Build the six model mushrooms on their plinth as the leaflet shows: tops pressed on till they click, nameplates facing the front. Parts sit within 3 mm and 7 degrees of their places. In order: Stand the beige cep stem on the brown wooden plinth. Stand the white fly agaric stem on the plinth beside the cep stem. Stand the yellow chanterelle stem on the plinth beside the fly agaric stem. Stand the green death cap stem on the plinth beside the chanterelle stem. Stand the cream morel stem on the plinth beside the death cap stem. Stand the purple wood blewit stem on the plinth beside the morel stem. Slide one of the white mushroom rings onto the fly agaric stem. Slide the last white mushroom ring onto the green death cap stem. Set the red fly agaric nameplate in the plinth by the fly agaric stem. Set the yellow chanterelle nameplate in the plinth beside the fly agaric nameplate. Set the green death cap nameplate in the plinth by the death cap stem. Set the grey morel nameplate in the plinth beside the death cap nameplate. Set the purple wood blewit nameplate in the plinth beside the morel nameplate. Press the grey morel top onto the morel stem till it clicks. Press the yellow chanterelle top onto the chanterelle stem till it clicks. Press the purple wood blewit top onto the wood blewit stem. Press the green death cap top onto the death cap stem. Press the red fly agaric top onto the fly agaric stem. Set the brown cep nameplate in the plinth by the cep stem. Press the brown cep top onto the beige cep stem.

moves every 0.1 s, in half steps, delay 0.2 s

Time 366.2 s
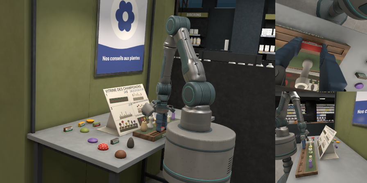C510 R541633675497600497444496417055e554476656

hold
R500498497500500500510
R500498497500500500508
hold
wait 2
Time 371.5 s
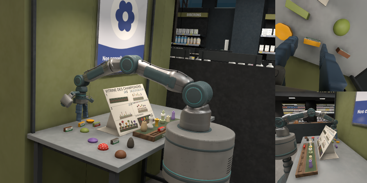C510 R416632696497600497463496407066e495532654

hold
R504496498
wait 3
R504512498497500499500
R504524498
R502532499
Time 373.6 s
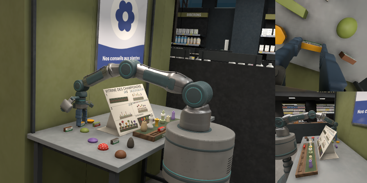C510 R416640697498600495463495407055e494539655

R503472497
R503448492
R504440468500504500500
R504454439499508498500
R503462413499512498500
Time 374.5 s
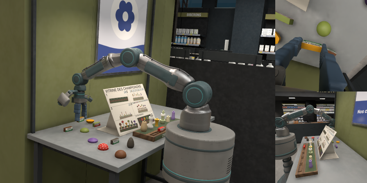C510 R416627680498600495456495410055e495520646

R554478427499516498500
R581480445497518499500
R599482456497518499500
R609484466499518498500
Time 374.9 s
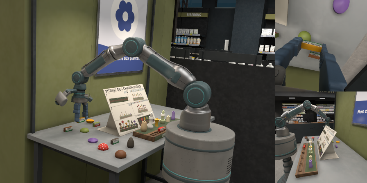C510 R421622661497600496446495416055e499505635

R610486470500518497500
R610486471500516497500
R610486472499516499500
R612486471499518499500
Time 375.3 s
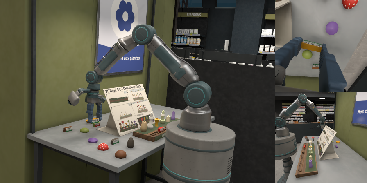C510 R440620653496600496436494423055e511489631

R611486471498518496500
R609486471500516497500
R610488472500516497500
R611488478500516497500
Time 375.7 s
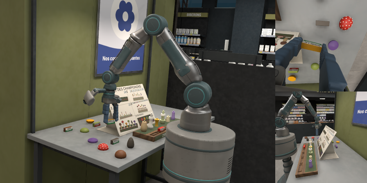C510 R466617646496600496425494434055e524477627

R611490487500512497500
R611494509
R607498530498498499500
R597504552500492500500
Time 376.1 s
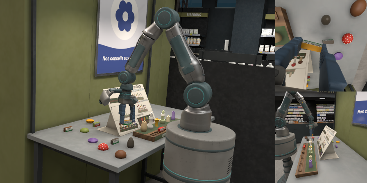C510 R489615642496600496419495442055e538469624

R590508567501488498500
R586508576501484498500
R583508580503482500500
R583510579504482498500
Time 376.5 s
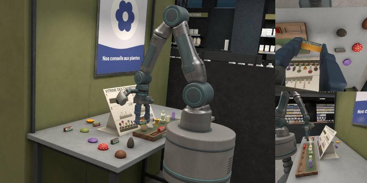C510 R510616651496600495421494439055e548466629

R583510578504482498500
R583510578503482500500
R583510578501482499500
R582510579503482497500
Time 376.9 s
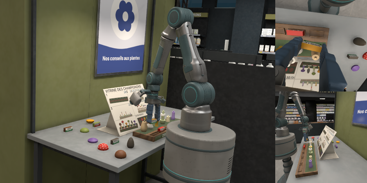C510 R527618668496600495430494429055e555467639

R580512579503482497500
R570518567503484497500
R555524551502488499500
R531534529
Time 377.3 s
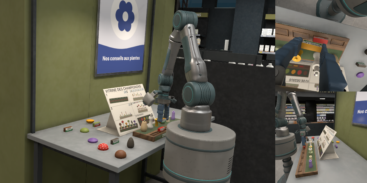C510 R545620684496600495440494421055e563469649

R511538512
R501526502503498498500
hold
hold
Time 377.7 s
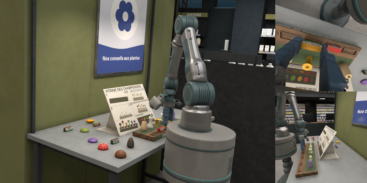C510 R552627691497600495444494418055e565475659

hold
hold
R500502500500500503500
R499508498501500504500
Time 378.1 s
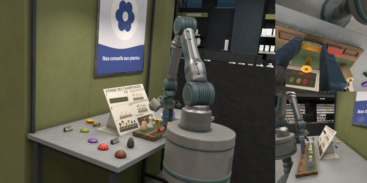C510 R552629691497600496444495417055e564475660

R500510497
R500510497
R500508497
R500508497
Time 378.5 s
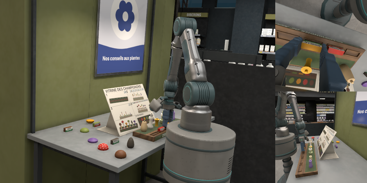C510 R552630692495600496444494417055e564476662

R500508497
R500506497
hold
hold
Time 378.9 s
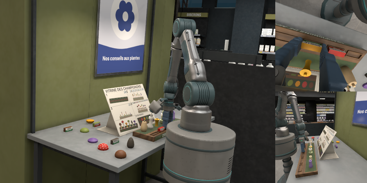C510 R552633692496600497444495417055e564478664

R500498497500500500500
hold
hold
hold
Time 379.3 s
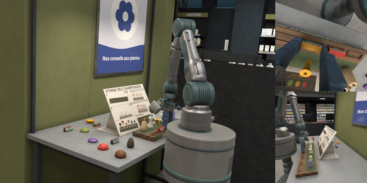C510 R552633692496600497444495417055e563478663

R502498499500500500510
R502498499500500500508
hold
hold
hold
